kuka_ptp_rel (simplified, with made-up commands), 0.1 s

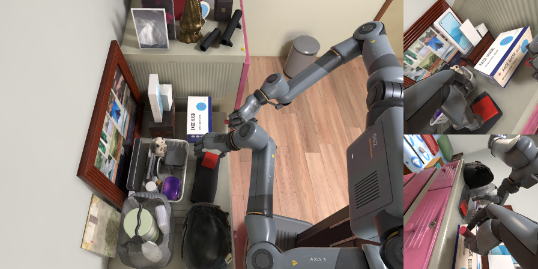R joints -4 89 -35 124 2 4 14, 498 -240 1172, 67 3 -74, 16 97 19, 3, tips 16 33 122, 25 61 124, 6 45 64, -14 43 56. L joints 58 22 -73 102 19 -88 80, 547 -89 1181, 9 7 -99, -99 10 -8, 63, tips 17 -7 123, 27 -86 125, 6 -87 124, -16 -87 121. Torso joints 923. Camera 494 361 2058, 10 -50 -86, -97 -22 2

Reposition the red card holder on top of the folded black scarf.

R: PTP_REL {A1 -0.13, A2 0.00, A3 0.12, A4 0.02, A5 0.00, A6 0.01, A7 -0.01}
R: GRIP(0.0)
L: PTP_REL {A1 -0.48, A2 -0.32, A3 -0.61, A4 -0.80, A5 -0.68, A6 0.76, A7 0.32}
L: GRIP(62.8)
